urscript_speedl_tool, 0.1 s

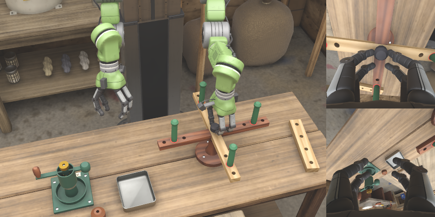R -166 1002 949, 3 94 -34, 92 -16 -35, 55, tips 19 -35 146, 18 36 147, -18 35 146, -18 -35 147. L 191 1053 931, 0 100 0, -35 0 94, 27, tips 18 22 146, 18 -21 146, -18 -20 145, -18 19 145. Base. Camera 2003, 0 72 69, 100 0 0

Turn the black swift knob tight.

speedl(in_tool([0.000, 0.000, 0.000, 0.00, 0.00, 0.00]), a=5) # right
rq_move(144) # right
set_thumb([0.000, 0.000, 0.000]) # right
set_index([0.000, 0.000, 0.000]) # right
set_middle([0.000, 0.000, 0.000]) # right
set_ring([0.000, 0.000, 0.000]) # right
speedl(in_tool([0.004, -0.003, -0.003, -0.01, 0.00, 0.17]), a=5) # left
rq_move(236) # left
set_thumb([0.000, -0.024, -0.012]) # left
set_index([0.000, 0.037, -0.017]) # left
set_middle([0.000, 0.034, -0.017]) # left
set_ring([0.000, -0.038, -0.017]) # left
set_base([0.000, 0.000, 0.00])
